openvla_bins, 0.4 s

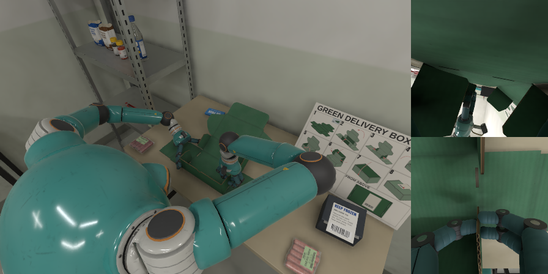R 99 183 890, 8 71 70, 78 39 -48, 0, tips 0 -9 128, 12 6 130, -12 7 129. L -44 96 1022, 61 79 -10, 67 -44 60, 126, tips 0 102 126, 12 -101 130, -12 -101 129. Base. Camera 1573, -7 -71 -70

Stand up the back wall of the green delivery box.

128 128 128 128 128 128 0 128 128 128 128 128 128 128 128 128 126 125 120 128 134 120 255 128 129 126 128 133 131 128 127 128 128 128 128
